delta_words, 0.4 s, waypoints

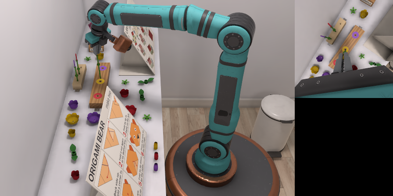R -234 835 1238, -19 96 18, 68 0 73, 4. Base. Camera 1048, 0 67 74, 100 0 0

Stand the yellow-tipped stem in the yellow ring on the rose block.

R right 1 down 9 near 1 tipnear 1 open 2 B500500500
